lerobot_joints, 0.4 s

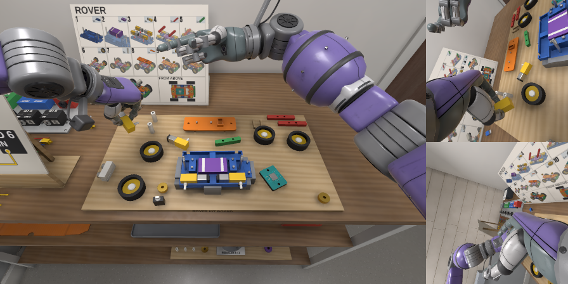R joints 97 20 -55 62 141 -72 36, 543 63 1092, -72 67 20, 59 73 -35, 52, tips 15 1 124, 15 92 125, 7 44 75, -10 41 66. L joints 143 59 -123 120 61 -49 24, 529 213 923, 19 31 -93, -74 67 7, 5, tips 15 -32 124, 16 -59 125, 6 -44 63, -10 -42 56. Torso joints 378. Base. Head 0 50. Camera 179 0 1253, 64 0 -77, 0 -100 0
{"right_j1.pos": 97.0, "right_j2.pos": 19.6, "right_j3.pos": -54.9, "right_j4.pos": 61.6, "right_j5.pos": 140.5, "right_j6.pos": -71.9, "right_j7.pos": 36.4, "right_grip.pos": 54, "right_thumb_x.pos": 14.9, "right_thumb_y.pos": 1.2, "right_thumb_z.pos": 124.2, "right_index_x.pos": 14.6, "right_index_y.pos": 92.4, "right_index_z.pos": 125.1, "right_middle_x.pos": 6.6, "right_middle_y.pos": 43.5, "right_middle_z.pos": 74.6, "right_ring_x.pos": -9.9, "right_ring_y.pos": 40.5, "right_ring_z.pos": 65.9, "left_j1.pos": 143.5, "left_j2.pos": 59.1, "left_j3.pos": -122.8, "left_j4.pos": 119.9, "left_j5.pos": 60.5, "left_j6.pos": -48.5, "left_j7.pos": 23.7, "left_grip.pos": 5, "left_thumb_x.pos": 14.6, "left_thumb_y.pos": -31.7, "left_thumb_z.pos": 123.7, "left_index_x.pos": 16.3, "left_index_y.pos": -59.2, "left_index_z.pos": 125.4, "left_middle_x.pos": 6.3, "left_middle_y.pos": -44.0, "left_middle_z.pos": 63.3, "left_ring_x.pos": -9.8, "left_ring_y.pos": -42.1, "left_ring_z.pos": 55.9, "t1.pos": 378.3, "forward.pos": 0.0, "left.pos": 0.0, "turn_left.pos": 0.0, "pan.pos": 0.1, "tilt.pos": 50.0}

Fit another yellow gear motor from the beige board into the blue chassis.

{"right_j1.pos": 96.8, "right_j2.pos": 19.6, "right_j3.pos": -54.9, "right_j4.pos": 61.4, "right_j5.pos": 140.5, "right_j6.pos": -71.9, "right_j7.pos": 36.2, "right_grip.pos": 53, "right_thumb_x.pos": 14.9, "right_thumb_y.pos": 1.3, "right_thumb_z.pos": 124.2, "right_index_x.pos": 14.7, "right_index_y.pos": 91.8, "right_index_z.pos": 125.0, "right_middle_x.pos": 6.6, "right_middle_y.pos": 43.9, "right_middle_z.pos": 74.1, "right_ring_x.pos": -9.9, "right_ring_y.pos": 40.6, "right_ring_z.pos": 65.4, "left_j1.pos": 144.4, "left_j2.pos": 61.1, "left_j3.pos": -119.7, "left_j4.pos": 124.1, "left_j5.pos": 60.4, "left_j6.pos": -48.8, "left_j7.pos": 7.6, "left_grip.pos": 0, "left_thumb_x.pos": 19.0, "left_thumb_y.pos": -57.7, "left_thumb_z.pos": 113.7, "left_index_x.pos": 20.5, "left_index_y.pos": -33.0, "left_index_z.pos": 113.6, "left_middle_x.pos": 6.3, "left_middle_y.pos": -45.0, "left_middle_z.pos": 62.3, "left_ring_x.pos": -9.8, "left_ring_y.pos": -43.1, "left_ring_z.pos": 55.9, "t1.pos": 380.3, "forward.pos": 0.0, "left.pos": 0.0, "turn_left.pos": 0.0, "pan.pos": 0.1, "tilt.pos": 50.0}
